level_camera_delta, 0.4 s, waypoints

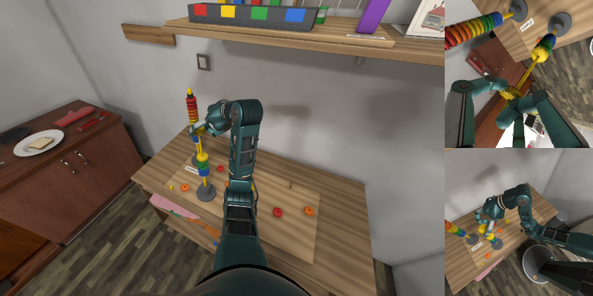R -70 388 473, -58 78 24, -7 24 -97, 48, tips 0 -30 141, -19 -11 99, -39 23 154. Base. Head 23 45. Camera 831, 0 70 71, 100 0 0

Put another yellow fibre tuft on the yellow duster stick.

R499595496499530500485t500504498i500500500m507496499 B500500501 E500503
